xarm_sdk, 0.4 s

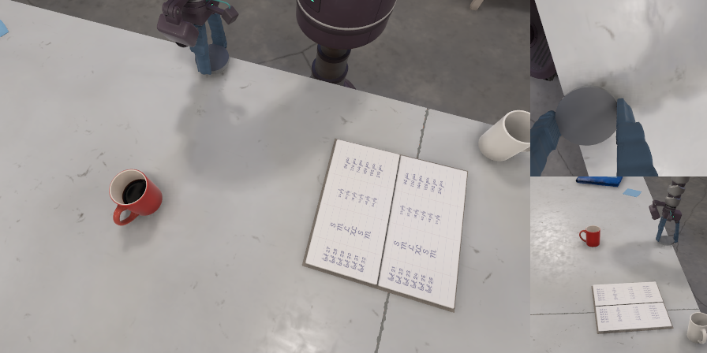R 483 76 905, 15 12 -98, 71 68 19, 86. Camera 568 663 1573, -12 -34 -93, -89 45 -5
arm.set_servo_cartesian([483.1, 76.2, 904.9, 168.9, 0.7, 133.7])
arm.set_gripper_position(628)

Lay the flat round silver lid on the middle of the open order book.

arm.set_servo_cartesian([493.5, 86.0, 925.8, 169.0, 0.5, 133.7])
arm.set_gripper_position(558)
